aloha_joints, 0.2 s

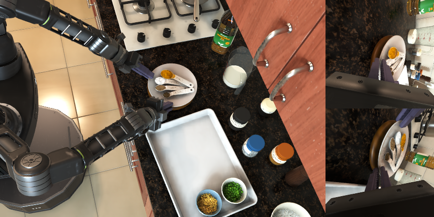R joints -127 -48 -121 102 -58 18 52, 680 -162 46, 63 47 -62, 17 70 70, 8. L joints -65 49 -53 114 130 13 141, 630 -13 45, 70 -23 -67, 55 -42 72, 8. Torso joints 558. Camera 435 -718 1242, 16 41 -90, 98 -19 9
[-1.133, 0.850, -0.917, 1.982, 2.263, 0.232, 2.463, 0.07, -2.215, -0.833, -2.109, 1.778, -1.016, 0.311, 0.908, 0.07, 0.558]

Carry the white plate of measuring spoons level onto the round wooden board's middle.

[-1.141, 0.858, -0.918, 1.975, 2.263, 0.218, 2.462, 0.17, -2.219, -0.832, -2.111, 1.779, -1.021, 0.312, 0.902, 0.17, 0.558]
